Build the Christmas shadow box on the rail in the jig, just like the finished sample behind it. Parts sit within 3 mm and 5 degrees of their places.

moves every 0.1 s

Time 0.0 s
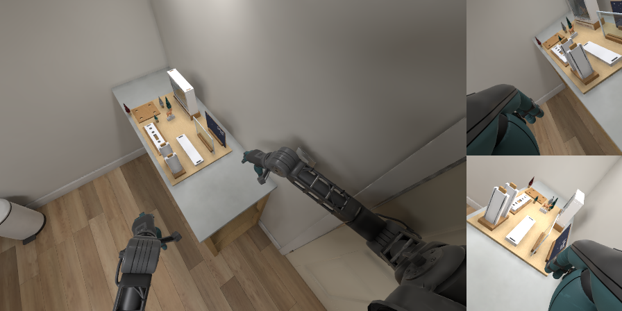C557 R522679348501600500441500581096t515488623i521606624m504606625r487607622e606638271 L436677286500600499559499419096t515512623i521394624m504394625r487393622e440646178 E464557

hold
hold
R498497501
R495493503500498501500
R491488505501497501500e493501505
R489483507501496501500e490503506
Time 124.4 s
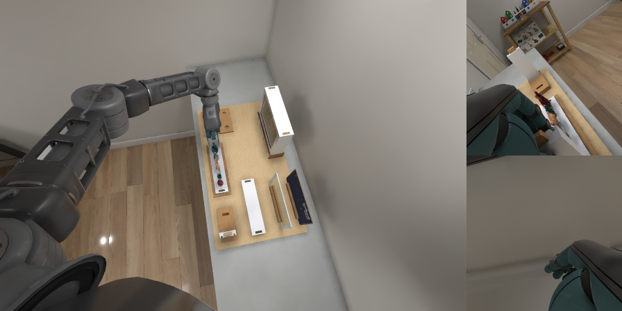C569 R569431238551464579482407469096t515488623i521606624m504606625r487607622e578546247 L474686350499600499486501599013t516468624i524439625m506440625r490457556e422599317 E529568

L500505500
L500506500
L500506500
L500506500
L500504500
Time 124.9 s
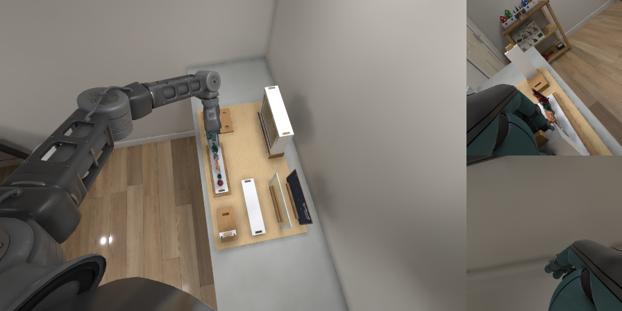C569 R569431238551464579482407469096t515488623i521606624m504606625r487607622e578546247 L474689350499600499486501599013t516468624i524439625m506440625r490457556e424600317 E529568

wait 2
Lt500491498i499505499m500504499
Lt500497500i500501500m500501500
Lt500501500i500499500m500499500
Lt500503500i500496500m500497500
Lt500505500i500494500m500494500
Lt500508500i500492500m500491500r500502505
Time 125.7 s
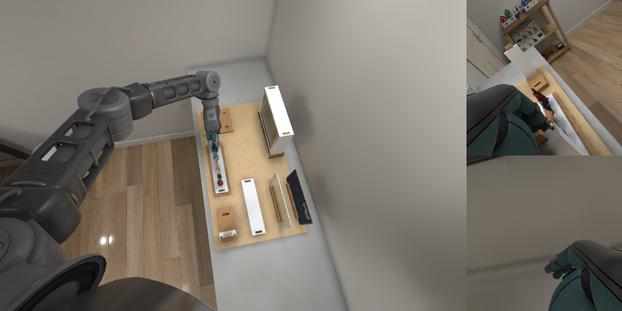C569 R569431238551465579482407469096t515488623i521606624m504606625r487607622e578546247 L474689350499600499486500599020t516471625i524435625m506436625r490457556e424601317 E529568

Lt499506500i500495500m500494500r500501505
Lt499503500r500501505
Lr500501505
Lr500501505
L500497500r500501504
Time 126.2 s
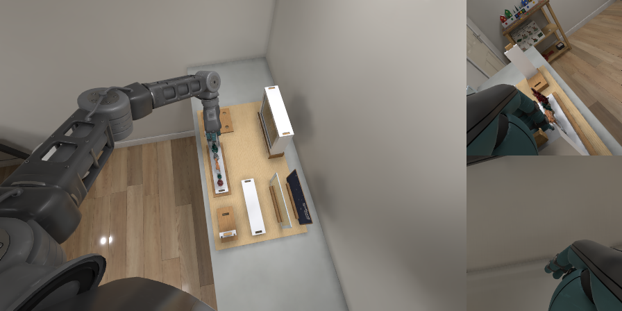C569 R569431238551464579482407469096t515488623i521606624m504606625r487607622e578546247 L474689350499600499486500599031t515476625i524430625m506430625r490459564e424601317 E529568

L500486500
L500473499t500504500i500495500m500495500e487486506
L501462495e480479506
L503461487499500501500
L507475471499500503500
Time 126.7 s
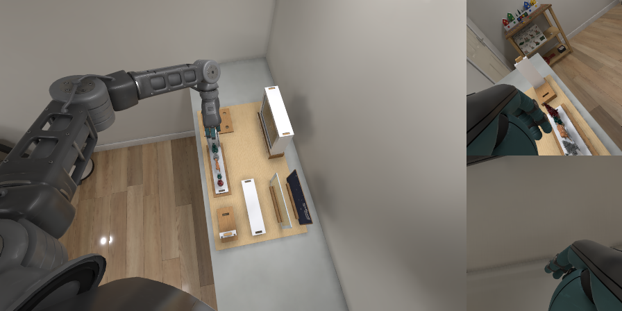C569 R569431238551464579482407469096t515488623i521606624m504606625r487607622e578547247 L475675348499600499486500599039t515480625i524426625m507426625r490460566e415593318 E529568

L512491456499500504500
L513499448499500505500
L512500449499500505500e493499499
L513500449499500505500
L512500449499500505500
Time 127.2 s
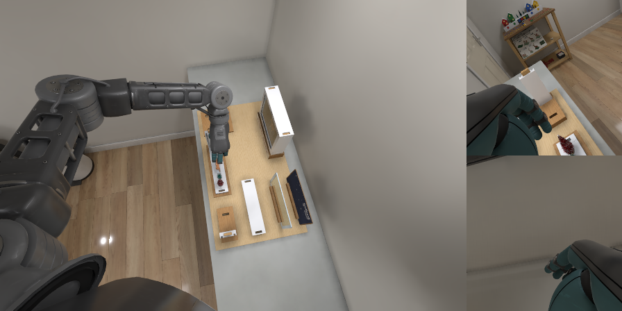C569 R569431238551465579482407469096t515488623i521606624m504606625r487607622e578546247 L481672322490599499486500599040t515480625i524425625m507425625r490460566e410592318 E529568

L512500449498500505500
L513500449498499505500
L513500449499499505500e510504501
L513500449499500505500e513504501
L512499450499500505500e515506501
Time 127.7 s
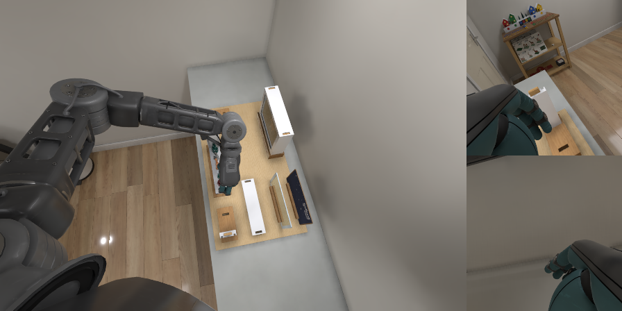C569 R569431238551464579482407469096t515488623i521606624m504606625r487607622e578546247 L487672291479598497485500599040t515480625i524425625m507425625r490460566e414595318 E529568

L513500449499500504500e518508500
L512500449499500505500e521508500
L513500449499499505500
L513500449499499505500
L512500451498500504500
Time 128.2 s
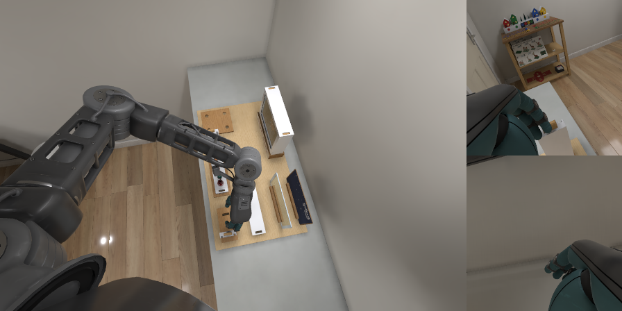C569 R569431238551464579482407469096t515488623i521606624m504606625r487607622e578546247 L494672264470595496485500599040t515480625i524425625m507425625r490460566e426600317 E529568

L511504457499500504500
L508509465499500503500
L505514480499500502500
L502516493
L501510499
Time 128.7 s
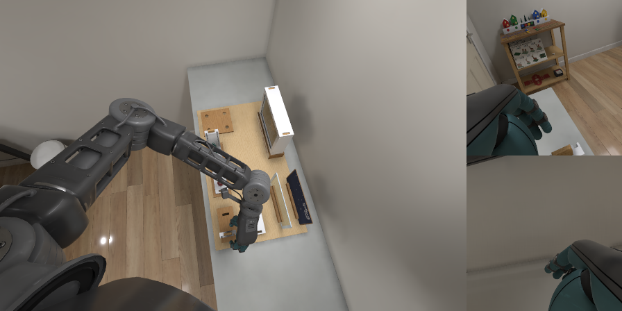C569 R569431238551464579482407469096t515488623i521606624m504606625r487607622e578546247 L497677251466594495485500599040t515480625i524425625m507425625r490460566e435607313 E529568

hold
hold
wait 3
Le495509495
Le489521489
Le487526485
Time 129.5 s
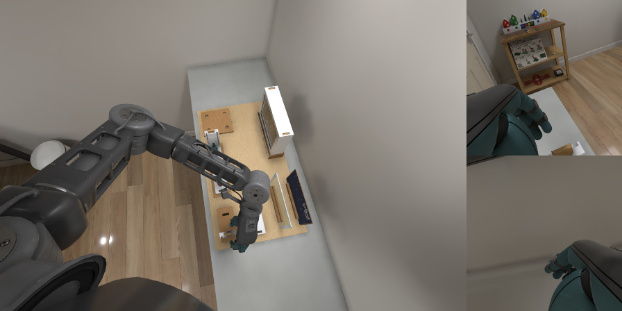C568 R573429235550464579482407469096t515488623i521606624m504606625r487607622e581544244 L500675248466594494485500599040t515480625i524425625m507425625r490460566e436608308 E529568

Le488526483
Le489526481
Le490526479
Le492525478
L501500500e493523477
